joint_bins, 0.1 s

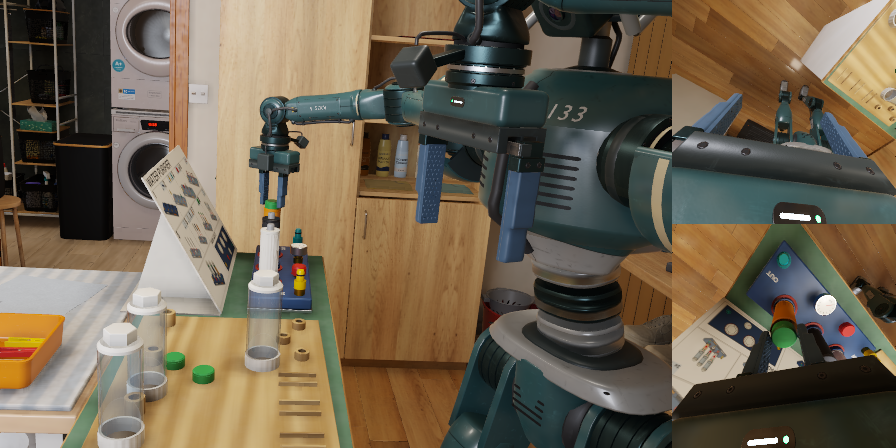R joints 85 107 -96 62 -84 81 -79, 176 -755 166, 0 0 -100, -56 83 0, 37. L joints 140 50 -115 116 123 -90 59, 362 207 374, 0 0 -100, 0 -100 0, 110. Torso joints 478. Base. Camera 713 658 515, -43 -87 -25, -90 43 7

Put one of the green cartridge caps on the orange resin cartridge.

128 128 128 128 128 128 128 103 128 128 128 128 128 128 128 255 128 128 128 128
